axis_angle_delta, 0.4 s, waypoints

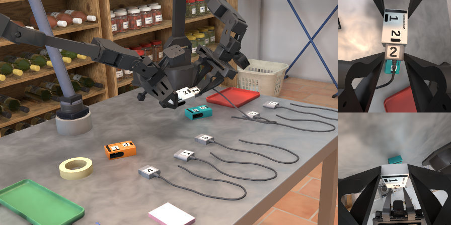R 241 147 877, 7 69 -72, -85 42 33, 44. L 286 227 898, -45 -27 -85, -85 42 32, 34. Camera 885 -796 1268, -53 77 -35, 83 55 -5

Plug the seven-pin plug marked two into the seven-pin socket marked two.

right position: 0.1 -0.2 0.5; rotation: -0.86 0.34 0.37 2.0; gripper: 4.1
left position: 0.1 -0.2 0.3; rotation: -0.42 0.52 0.75 0.4; gripper: 2.9
